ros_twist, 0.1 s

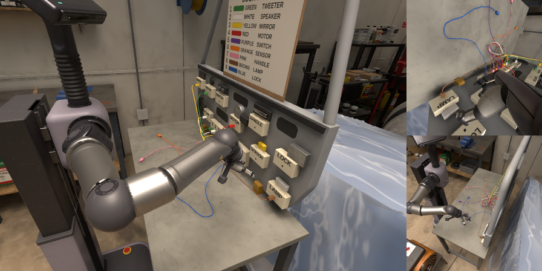R 519 -297 238, 72 -26 -65, -5 90 -42, 40, tips 14 5 103, 12 78 105, 5 36 62, -8 34 55. Base. Camera 170 -742 673, 35 81 -48, 92 -38 3

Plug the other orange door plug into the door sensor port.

twist: {linear: {x: 0.000, y: 0.000, z: 0.000}, angular: {x: 0.00, y: 0.00, z: 0.00}}
gripper: {position: 0.059}
thumb: {thumb_x: -0.020, thumb_y: 0.009, thumb_z: -0.005}
index: {index_x: 0.004, index_y: 0.016, index_z: -0.011}
middle: {middle_x: 0.000, middle_y: 0.000, middle_z: 0.000}
ring: {ring_x: 0.000, ring_y: 0.000, ring_z: 0.000}
cmd_vel: {linear: {x: 0.000, y: 0.000}, angular: {z: 0.00}}
